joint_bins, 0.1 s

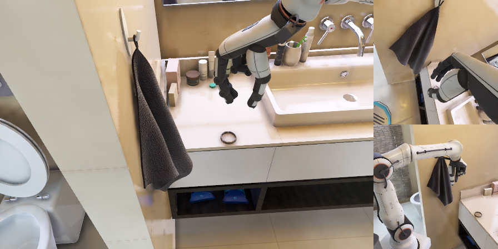R joints 28 -10 108 2 66 -58, 511 -148 1192, -9 -1 -100, 99 9 -9, 33, tips 22 37 177, 33 90 178, 9 92 178, -14 57 94, -30 55 85. Torso joints 533. Camera 257 294 1572, 52 -52 -68, -74 -68 -4

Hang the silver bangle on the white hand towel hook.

133 138 126 134 123 118 41 128 135 126 128 122 126 128 122 126 128 128 126 128 129 127 128
